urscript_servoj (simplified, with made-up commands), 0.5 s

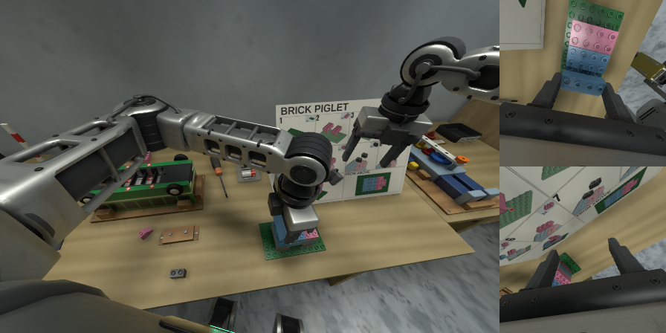R joints 102 43 -98 96 -82 89 54, 471 -199 181, 0 -1 -100, -4 -100 1, 78. L joints 80 11 -90 112 80 -92 32, 304 -27 93, 0 0 -100, -93 -36 0, 63. Torso joints 413. Base. Head 12 46. Camera 118 17 467, 67 15 -72, 21 -98 0
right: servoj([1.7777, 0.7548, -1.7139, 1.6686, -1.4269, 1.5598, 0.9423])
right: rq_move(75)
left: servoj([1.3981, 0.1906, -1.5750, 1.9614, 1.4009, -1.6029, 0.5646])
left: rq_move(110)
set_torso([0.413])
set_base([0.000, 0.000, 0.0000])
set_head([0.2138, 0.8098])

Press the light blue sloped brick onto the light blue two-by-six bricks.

left: servoj([1.3896, 0.1876, -1.6208, 1.9468, 1.3753, -1.5601, 0.5611])
left: rq_move(133)
set_base([0.000, 0.000, 0.0002])
